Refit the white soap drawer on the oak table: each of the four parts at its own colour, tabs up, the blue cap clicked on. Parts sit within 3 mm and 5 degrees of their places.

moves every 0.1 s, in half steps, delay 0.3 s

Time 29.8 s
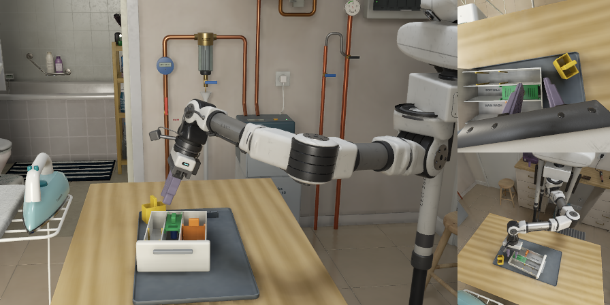C517 R460633580462592490478501598041e542585513

R476514545499478506500
R487512521
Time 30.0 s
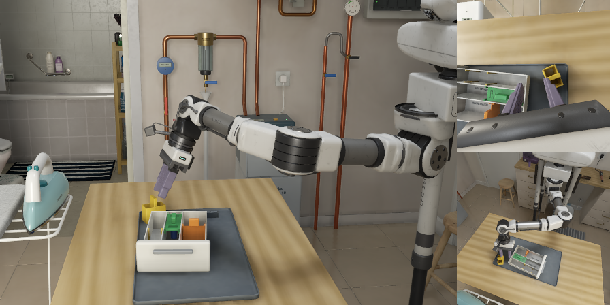C517 R457633587461591486468501595041e535584524

R495504507500496502500
R500500500
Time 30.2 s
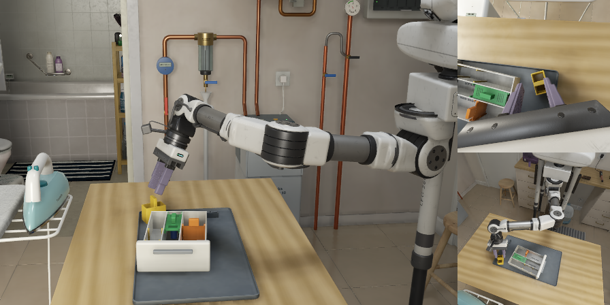C517 R452634596461590479455501589041e530584535

hold
hold
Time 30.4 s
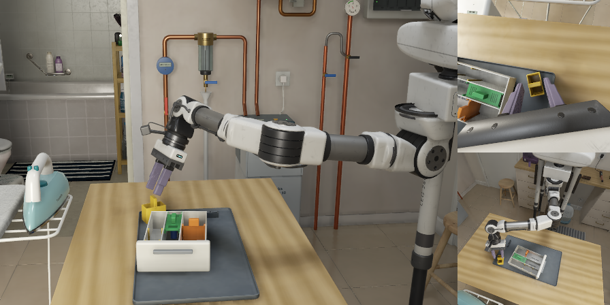C517 R451635598461589478452501588041e529584538

R498512498500502500500
R497526496
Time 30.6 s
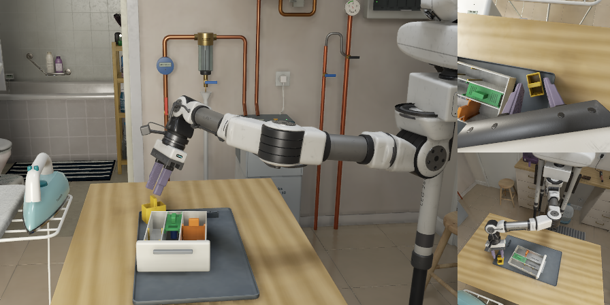C517 R451635598461589478452501588041e529584538

R497534496500502500500
R500530500
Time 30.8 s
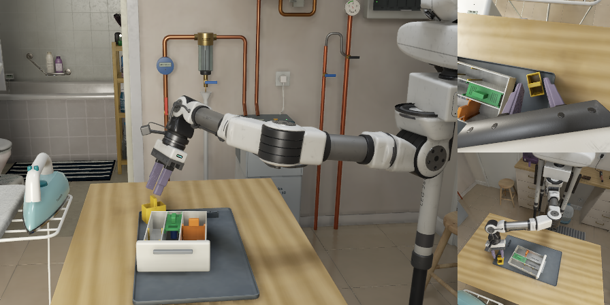C517 R451635598461589478452501588041e529584538

R500518500
hold
